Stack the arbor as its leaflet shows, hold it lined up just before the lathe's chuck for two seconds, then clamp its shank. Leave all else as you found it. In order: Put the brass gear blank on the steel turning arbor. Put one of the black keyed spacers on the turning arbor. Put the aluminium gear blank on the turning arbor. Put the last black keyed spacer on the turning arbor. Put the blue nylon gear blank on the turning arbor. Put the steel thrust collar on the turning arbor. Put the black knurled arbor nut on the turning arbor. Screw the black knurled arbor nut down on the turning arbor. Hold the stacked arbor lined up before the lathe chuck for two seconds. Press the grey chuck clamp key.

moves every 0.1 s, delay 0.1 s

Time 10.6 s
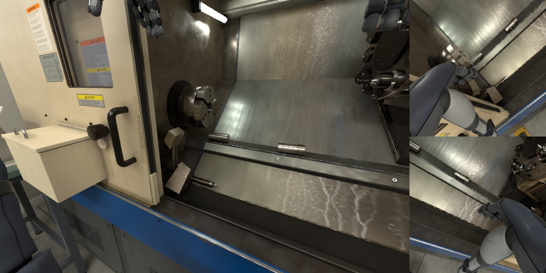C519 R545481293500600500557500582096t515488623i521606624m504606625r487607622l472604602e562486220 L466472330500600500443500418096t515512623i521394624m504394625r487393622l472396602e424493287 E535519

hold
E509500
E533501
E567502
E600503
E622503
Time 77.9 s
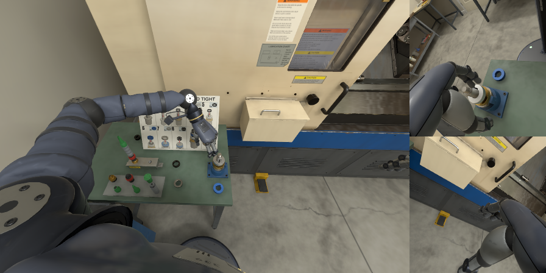C550 R618588283500600500520500598096t515488623i521606624m504606625r487607622l472604602e629581192 L496631342500600500435500576065t515493624i523413626m506413625r490459566l478461559e415570328 E522550

L445506509500530501500e489496495
L445507508500530501500e491498496
L449516508499527501500e493500496
L457530507499523501500
L470542505500516501500
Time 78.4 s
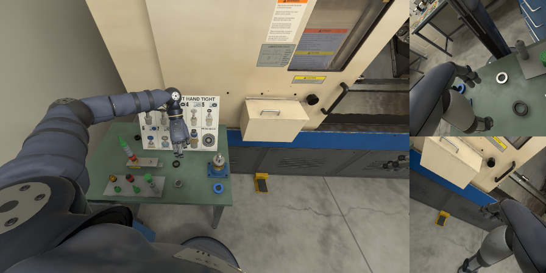C550 R618589283500600500520500598096t515488623i521606624m504606625r487607622l472604602e629582192 L468637346501600500482500598065t515493624i523413626m506413625r490459566l478461559e409569325 E522550

L484548502500509501500
L494544500500504501500
L499535500
L500522500
L500509499
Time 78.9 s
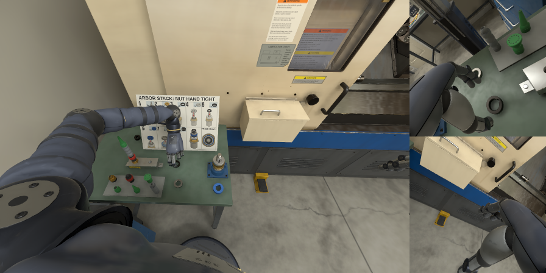C550 R618589283500600500520500598096t515488623i521606624m504606625r487607622l472604602e628581192 L461658347499600499494501600065t515493624i523413626m506413625r490459566l478461559e413577324 E522550

L499502500
hold
hold
L501511500501500499500t500495500i500504500m500505500
L501521501e507507501
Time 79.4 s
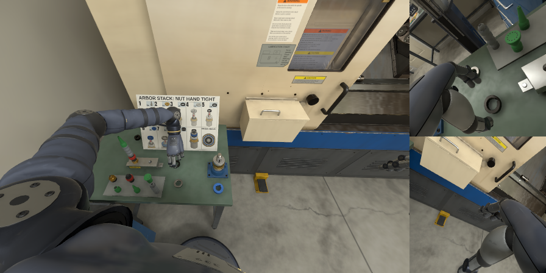C550 R618589283500600500520500598096t515488623i521606624m504606625r487607622l472604602e629581192 L462660347500600500494500600064t515493624i523413626m506414625r490459566l478461559e414579324 E522550

L501522501t500499500i500499500m501500500e509507502
L501517501t500494500i500502500m500502500
L500515500t500499500m500501500
L500513500t500494500m500504500
Lt500502500m501500500
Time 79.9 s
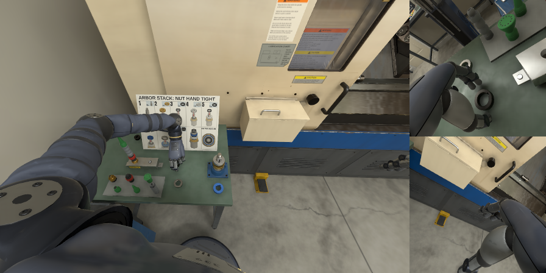C550 R618588283500600500520500598096t515488623i521606624m504606625r487607622l472604602e629581192 L462670347500600500494500600054t515487624i523418626m506418625r490459566l478461559e417582325 E522550

L500502499m500499500
hold
hold
Lt500496500i500504500m500504500
Lt500495500i500505500m500505500
Lt500495500m500505500
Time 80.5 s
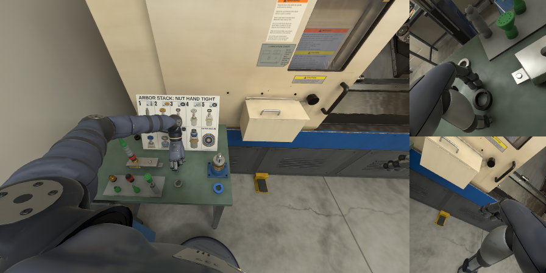C550 R618588283500600500520500598096t515488623i521606624m504606625r487607622l472604602e629581192 L462671347500600500494500600054t515487624i523419626m506419625r490459566l478461559e418583325 E522550

Lt500496500i500505500m500505500
Lt500496500i500505500m500505500
Lt500496500i500505500m500505500
Lt500496500i500506500m500505500
Lt500496500i500506500m500505500
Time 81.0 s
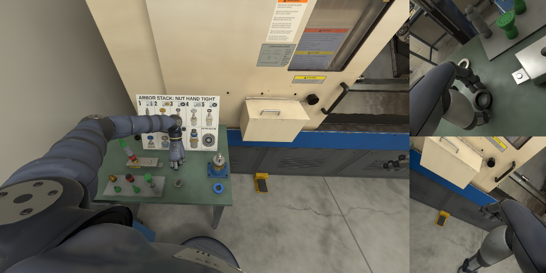C550 R618588283500600500520500598096t515488623i521606624m504606625r487607622l472604602e629581192 L462671347500600500494500600039t515480624i523426626m506427625r490459566l478461559e418583325 E522550

Lt500501500i500506500m500501500
Lt500498499i500502499m500501499
Lt500490498i500504498m500504498r500500499l501500499
Lt501482497i499506499m500507498r500500497l501500497
Lt501487498i499505499m500506499
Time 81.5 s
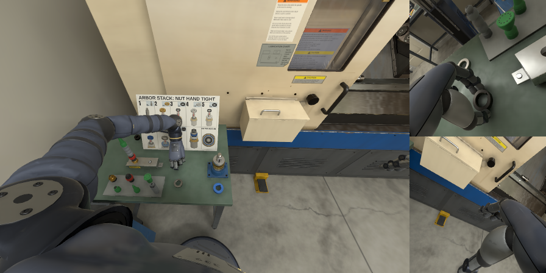C550 R618588283500600500520500598096t515488623i521606624m504606625r487607622l472604602e629581192 L462671347500600500494500600035t515480624i524430625m506430625r490459565l479461559e418583325 E522550

Lt501488498i499506499r500500497l501500497
L500501500t501489498r500500497
Ll500500498
Lt501488498m500506498r500500497l500500498
L500499500t501485496i499507498m500508497l500500498
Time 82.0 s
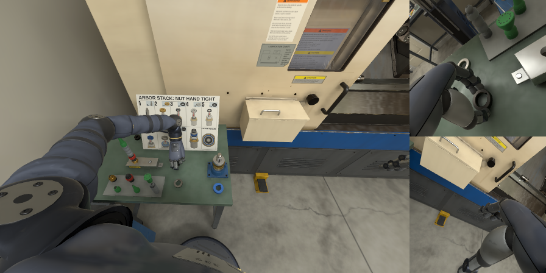C550 R618588283500600500520500598096t515488623i521606624m504606625r487607622l472604602e629581192 L462671347500600500494500600033t515478624i524430625m506430625r490459560l479461555e418583325 E522550

L500489500t501483496i499508498r500499497l500499498
L500476501500498500500t501486497i499507499m499507498l500499498
L499464500500491500500t501489498i499505499m499506498
L499457499500485500500r499499499l500499499
L500451499500480499500t501488498i500506499m500506498e473476493
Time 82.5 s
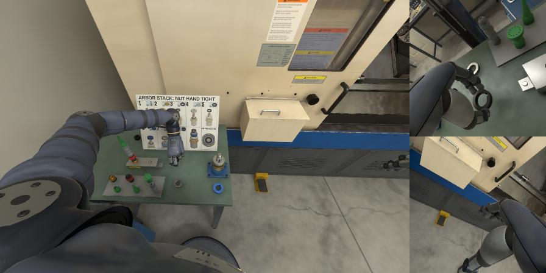C550 R618588283500600500520500598096t515488623i521606624m504606625r487607622l472604602e629581192 L462660347500600501485499599033t515478624i523430625m506430625r490459557l479459552e413579324 E522550

L503449499499476499500t501486497i500507499m500507498r499499499l500499499e473475491
L512453498499473500500t501484496i499508498r500499499
L523460496499472500500t501483496m500508497
L536471494499473500500t501486497i499507498m500507498
L545482492500474500500t501488498i499506499m500506498
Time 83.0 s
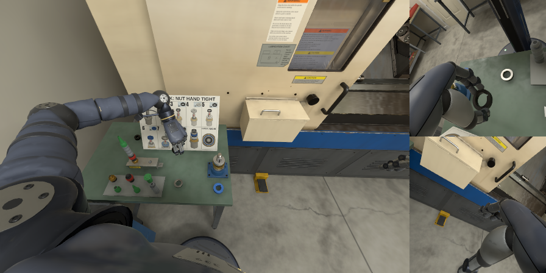C550 R618588283500600500520500598096t515488623i521606624m504606625r487607622l472604602e629581192 L469636346500600501442500582033t515478624i524430625m506430625r490457556l478458551e401569320 E522550

L551490492500474499500t501486497i499507499m500507498
L552494492500475499500t501484496i499508498e511500508
L553496491500476499500t501483496m500508497e515501510
L552496491500476499500e518501511
L550497492500477499500e520500512
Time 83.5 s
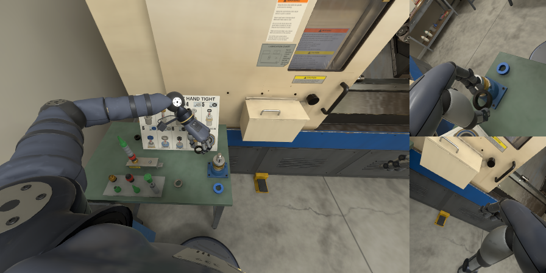C550 R618588283500600500520500598096t515488623i521606624m504606625r487607622l472604602e629581192 L496631342500600501412500547033t516478624i524430625m506430625r490457556l478458551e405569323 E522550

L546497493500479500500e521500512
L537497494500483500500
L527498496500488499500
L514499497500494499500
Lt500489498i499505499m500505499
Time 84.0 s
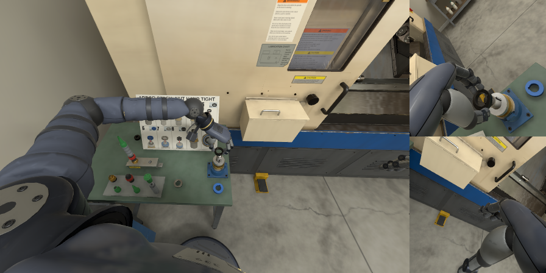C550 R618589283500600500520500598096t515488623i521606624m504606625r487607622l472604602e628581192 L516630339501600500402501518033t516478624i524430625m506430625r490457556l478458551e415569328 E522550

hold
hold
Lm500506498
hold
L500505500500499500500
L499513500500499501500
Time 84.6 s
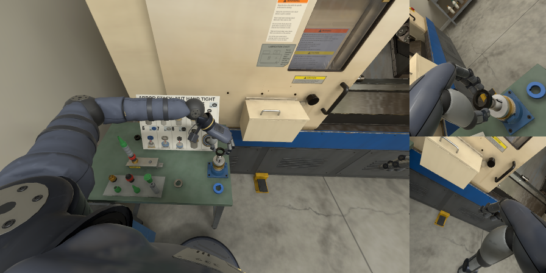C550 R618589283500600500520500598096t515488623i521606624m504606625r487607622l472604602e629581192 L516630339501600500402501517033t515478624i523430625m506430625r490457556l478458551e416569329 E522550

L499517500
L500515500
L500513500
L500512500
L500511500
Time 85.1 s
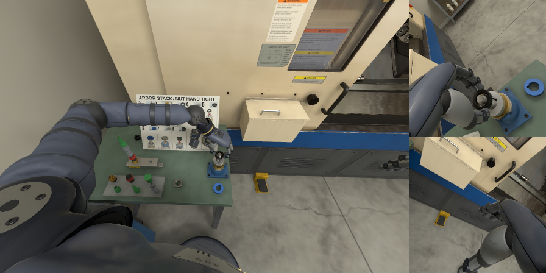C550 R618589283500600500520500598096t515488623i521606624m504606625r487607622l472604602e629581192 L516637339500600500401500517033t515478624i523430625m506430625r490457556l478458551e417572328 E522550

L499513500t501488498i500506499
L499513500
L499513500
L499510500t501489498e503501501
L499505500
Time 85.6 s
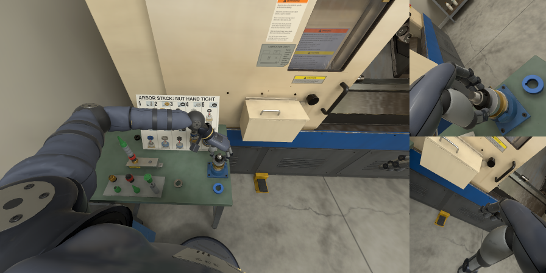C550 R618589283500600500520500598096t515488623i521606624m504606625r487607622l472604602e629581192 L516644339500600500401500517033t515478624i524430625m506430625r490457556l478458551e418576328 E522550

Lt501488498m500507498
L499501500t501486497i499507498
Lt501484496i498508498m500508497
Lt501492499i499504500m500504499
Lt500501500i501500500m499500500
L500500500t500502500i501499500m500499500
Lt500503500i500497500m500497500
Lt500504500i500496500m500496500
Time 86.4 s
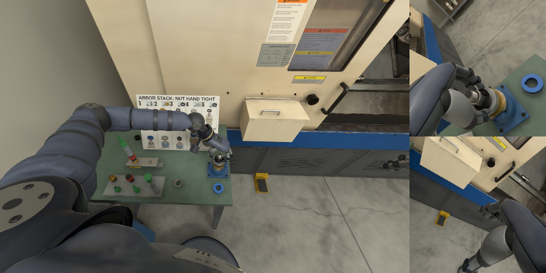C550 R618589283500600500520500598096t515488623i521606624m504606625r487607622l472604602e629581192 L516645339500600500401500517037t515480624i525429626m506428625r490457556l478458551e419575328 E522550

Lt500507500i500492500m500492500r500501502l500501501
L500500500t500514500i500485500m500482500r500503503l501502505
Lt500511500i499488500m500486500r500502506l500501504
Lm500493500r500501504l501502504
Ll501501504
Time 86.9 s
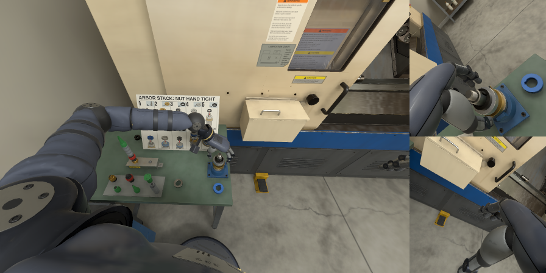C550 R618589283500600500520500598096t515488623i521606624m504606625r487607622l472604602e629581192 L516645339500600500401500517066t515493624i524413626m506411625r490460561l478460555e419575328 E522550

Lm500501500r500500502l501501504
Lr500500502
Lr500500502
Lr500500502
L500493500r500500502
L500482500
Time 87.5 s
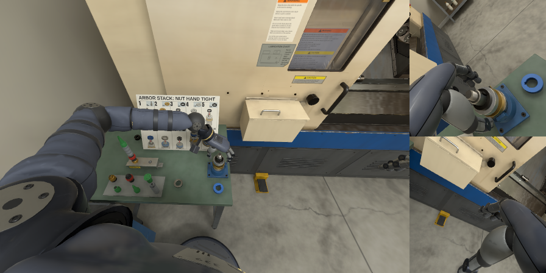C550 R618588283500600500520500598096t515488623i521606624m504606625r487607622l472604602e629581192 L516645339500600500401500517068t515495624i524412626m506412625r490460564l479461559e419575328 E522550

L500473497
L500469492500499500500
L499482482500498500500
L499507469500496500500
L499526461500495500500
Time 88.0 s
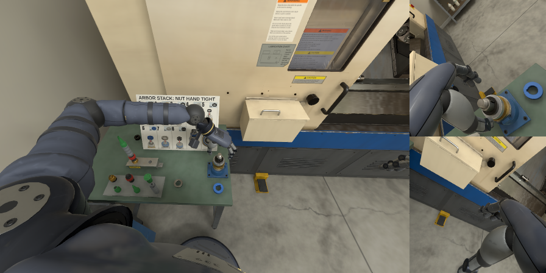C550 R618589283500600500520500598096t515488623i521606624m504606625r487607622l472604602e629581192 L516634335500600501401500515068t515495624i524412626m506412625r490460566l479461559e416570328 E522550

L499533459500495500500
L499536465500495500500
L500539474500495500500
L500537485500496500500
L500530493500497500500e503516494
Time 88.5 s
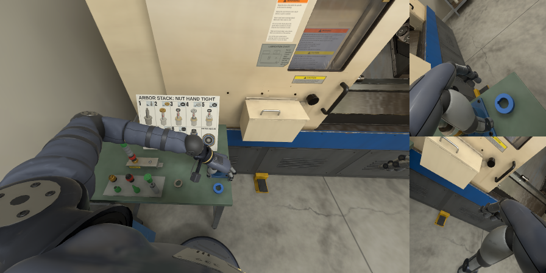C550 R618588283500600500520500598096t515488623i521606624m504606625r487607622l472604602e629581192 L516651317500600501400500506068t515495624i524412626m506412625r490460566l479461559e415581324 E522550

L499519498500498500500e503508497
L500508499
hold
L500500500
hold
